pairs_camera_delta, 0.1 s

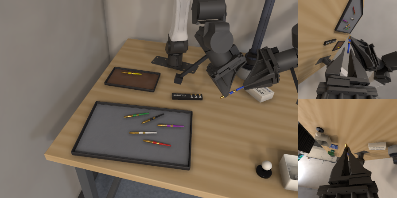R 223 -17 752, 58 73 36, -8 -38 92, 5. L 291 -39 748, -91 29 30, -41 -46 -79, 16. Camera 1398, 0 -77 -64

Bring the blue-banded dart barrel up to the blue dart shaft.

R: position x=+0 y=+0 z=+0 grip=-5 | L: position x=+0 y=-1 z=+2 rotation rx=+20.8 ry=-10.5 rz=-5.0
